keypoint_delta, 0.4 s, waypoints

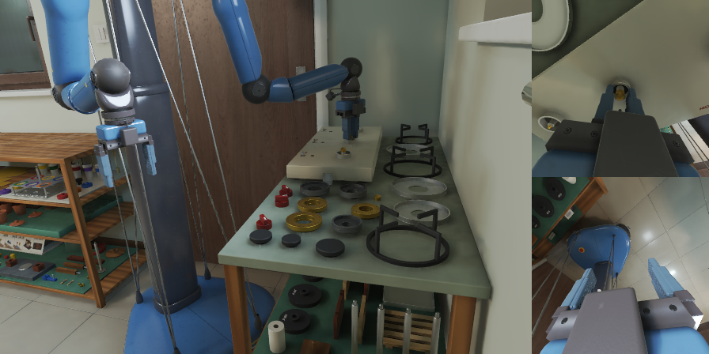R -333 255 825, 0 100 0, -73 0 -69, 94. L 276 305 1288, 0 100 0, -86 0 -52, 24. Base. Camera 384, -2 32 95, 100 7 0

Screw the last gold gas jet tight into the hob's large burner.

R500500500 L500486496500501501500501501 B500500500
